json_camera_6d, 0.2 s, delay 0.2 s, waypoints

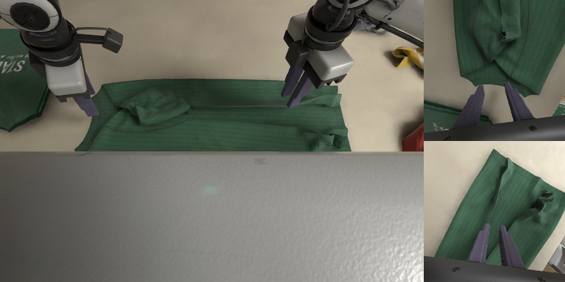R 185 -104 486, 5 39 92, 31 87 -38, 21. L -285 -93 481, -25 31 92, 30 93 -23, 45. Base. Head 0 66. Camera 1301, 0 -41 -91
{"right": {"position": [0.185, -0.104, 0.486], "rotation": [0.948, -0.306, 0.082, 0.314, 0.869, -0.381], "gripper": 0.021}, "left": {"position": [-0.285, -0.093, 0.481], "rotation": [0.920, -0.218, 0.325, 0.300, 0.926, -0.228], "gripper": 0.045}, "base": [0.000, 0.000, 0.000], "head": [0.000, 1.150]}

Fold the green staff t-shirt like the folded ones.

{"right": {"position": [0.171, -0.099, 0.494], "rotation": [0.979, -0.196, 0.063, 0.204, 0.896, -0.395], "gripper": 0.021}, "left": {"position": [-0.289, -0.091, 0.490], "rotation": [0.929, -0.073, 0.363, 0.188, 0.937, -0.294], "gripper": 0.045}, "base": [0.000, 0.000, 0.000], "head": [0.000, 1.143]}
